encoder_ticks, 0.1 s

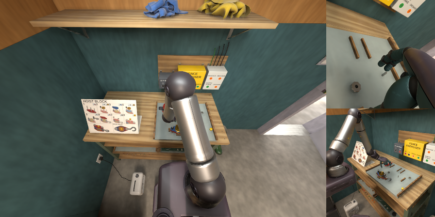R joints -24 48 -4 113 82 -42 -25, 535 40 124, 16 -17 -97, 72 -65 23, 80, tips 15 -1 124, 24 94 125, 6 94 126, -10 40 66, -21 39 59. Torso joints 824. Base. Camera 18 157 864, 63 2 -78, 3 -100 0
1770,2598,2006,3332,2983,1568,1761,80,15,-1,124,24,94,125,6,94,126,-10,40,66,-21,39,59,824,0,0,2048

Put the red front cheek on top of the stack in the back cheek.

1874,2577,2023,3337,2561,1733,1825,80,15,-1,124,24,95,125,7,94,126,-10,40,66,-21,39,60,824,0,0,2048
